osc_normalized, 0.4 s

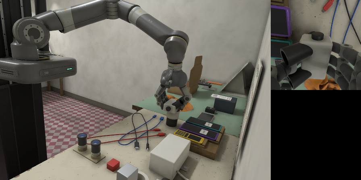R 621 259 866, 2 21 -98, -99 11 0, 52, tips 0 -41 175, 30 35 178, 0 35 178, -30 34 178. Camera 751 -535 1146, -36 89 -28, 92 39 7

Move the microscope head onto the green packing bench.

[-0.001, 0.002, 0.026, 0.000, 0.000, 0.000, 0.54, 0.000, 0.076, -0.025, 0.000, -0.058, -0.016, 0.000, -0.057, -0.016, 0.000, -0.056, -0.017]
